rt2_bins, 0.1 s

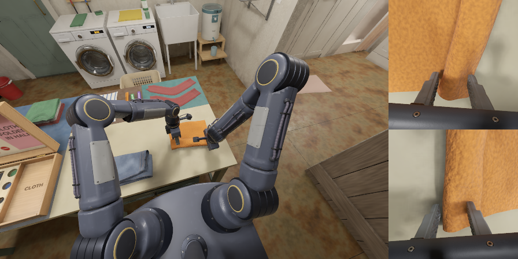R 401 -206 842, 32 1 -95, 95 0 32, 41. L 458 -37 861, -16 0 -99, -99 0 16, 44. Base. Head -16 56. Camera 42 -21 1556, 54 -16 -83, -28 -96 0

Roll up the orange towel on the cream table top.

0 128 128 128 128 128 128 160 127 128 133 128 122 128 168 128 128 128 128 128
